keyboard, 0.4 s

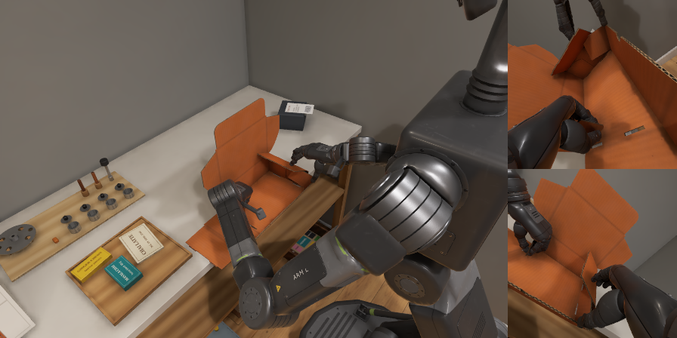R 131 720 834, -27 94 22, -71 -34 61, 70, tips 15 10 127, 20 96 127, 4 94 126, -12 97 122, -28 96 106. L -83 800 755, -21 96 20, -46 8 -88, 0, tips 18 -38 124, 23 -50 125, 5 -49 124, -12 -48 121, -27 -50 108. Base. Camera 1639, -3 64 76, 100 5 0

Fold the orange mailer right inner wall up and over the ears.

R> a5 w4 j1 x31 thumb 0 5 0 index -1 -3 0 middle 0 -1 0 ring 0 -1 0 little 0 -1 0
